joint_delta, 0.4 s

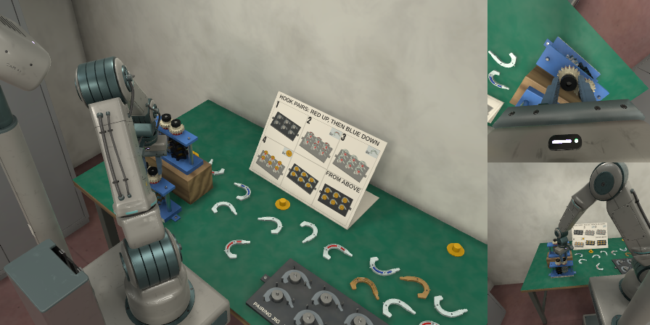R joints -68 29 -19 113 14 40 -4, 339 369 984, 0 0 -100, -70 71 0, 34. Torso joints 588. Base. Camera -274 -589 1971, 55 51 -66, 67 -74 -1

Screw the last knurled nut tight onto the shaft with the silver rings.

R612489639501393488018500 T501 B500500500
